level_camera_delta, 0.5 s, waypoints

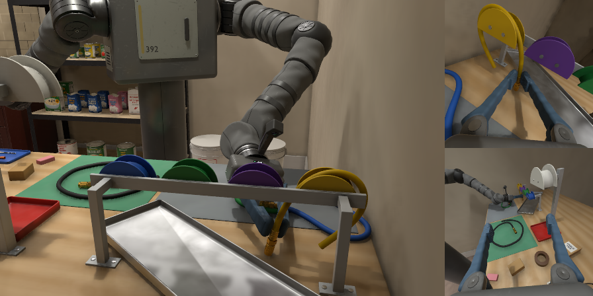R -485 131 764, 89 22 -39, -39 -1 -92, 124. L 77 294 497, 14 22 -97, -96 -22 -18, 8. Camera 1191, 0 32 95, 100 0 0

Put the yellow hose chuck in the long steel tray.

R500500500 L488485495498494521492
